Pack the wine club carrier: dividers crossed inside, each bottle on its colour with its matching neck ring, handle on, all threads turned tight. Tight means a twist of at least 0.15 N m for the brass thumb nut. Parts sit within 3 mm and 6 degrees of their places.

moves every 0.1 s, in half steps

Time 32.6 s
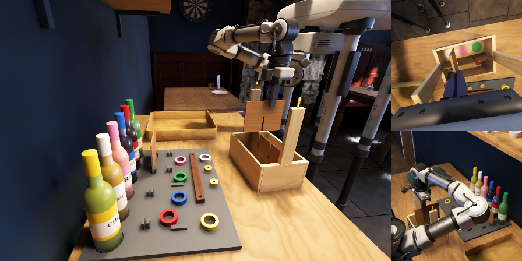C524 R570551412500600500521500402003e530501493

Re525446517
hold
hold
R498502501
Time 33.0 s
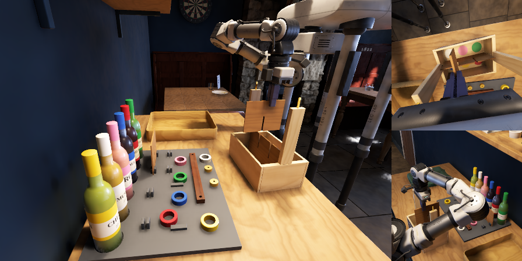C524 R570551412500600500521500402003e533494495

R498512501501500502500e490520495
R500524500e481540488
R500532500e476556485
R500532500e476558487
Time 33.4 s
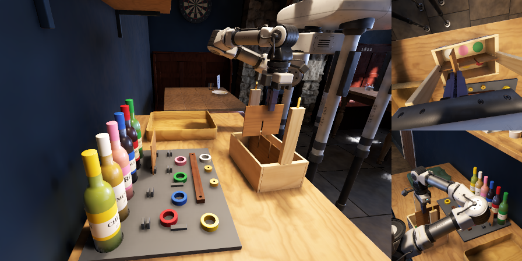C524 R570555412499600500521500402003e530501494

R500528500e485540493
R500524500e492520496
R500514500
hold
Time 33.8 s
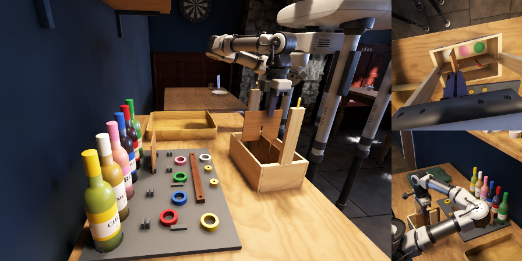C524 R570560412499600500520500402003e528507492

hold
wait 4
R502502499
R502506499498498501500
R502508499
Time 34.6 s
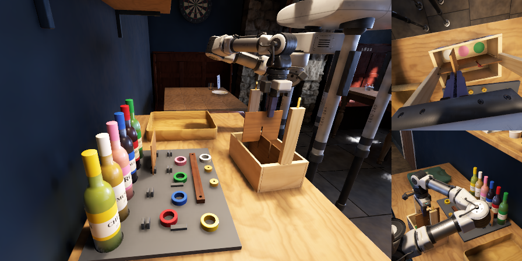C524 R570561412499600499521500402003e527507492

R500508500
R500506500
R500506500
R500504500
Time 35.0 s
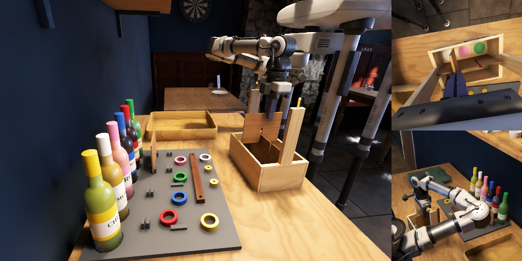C524 R570562412499600499521500402003e527508492

R500504500
R500504500
hold
hold
hold
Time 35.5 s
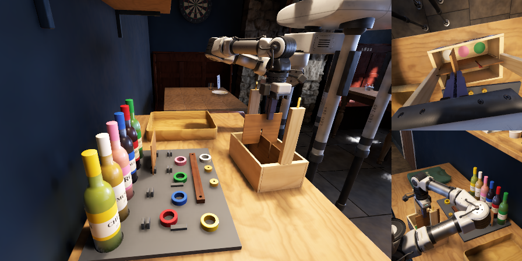C524 R570563412499600499521499402003e527509492

R500518500
R500536500
R500552500
R500558500e496520495
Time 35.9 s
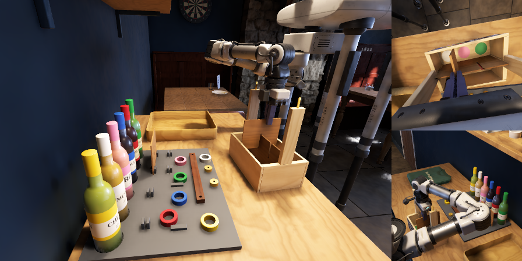C524 R570569412499600499521500402003e526512492

R500560500
R500556500
R500544500
R500530500500500500515
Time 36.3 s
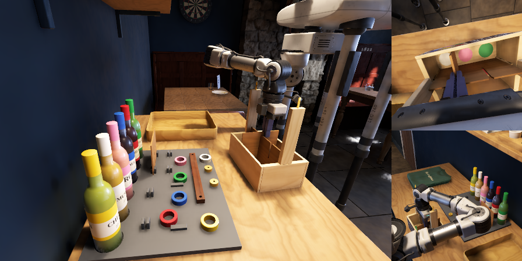C524 R570580412499600499521500402003e525517491

R500516500
hold
hold
hold
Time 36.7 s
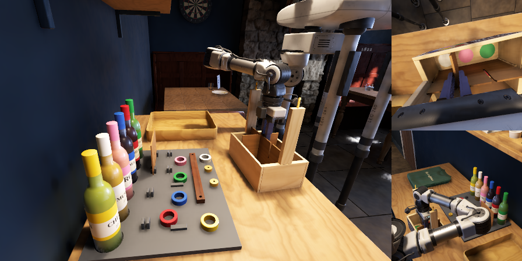C524 R570583412499600500521500402018e525518491

hold
hold
hold
hold
R500480500
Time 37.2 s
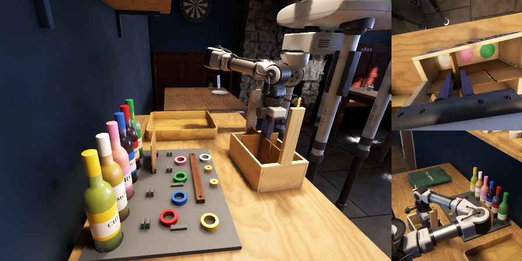C524 R570583412499600500521500402018e525518491

R500462500500502500508e505476502
R498458501
R495464498500504500500
R487472492500510500500
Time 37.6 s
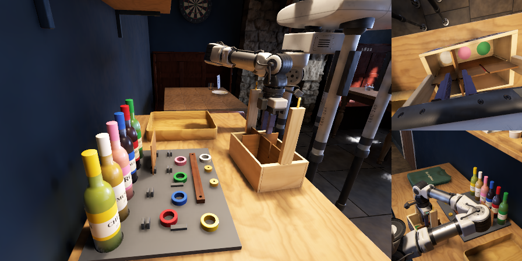C524 R569574412499600499519499402026e526514492

R477476489500518500500
R460476484500528500500
R447476481500536500500e506480506
R433482477500538500500
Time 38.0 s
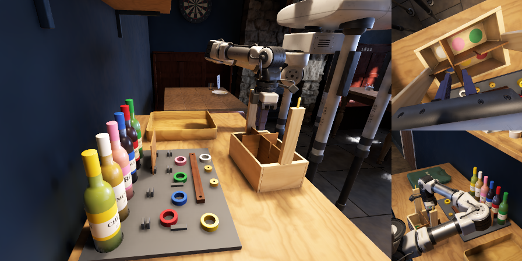C524 R560570408499600500497500400026e526511493

R422490477501538502500
R412496480500540500500
R409500483500540500500e500500506
R411502487500540500500e501496504
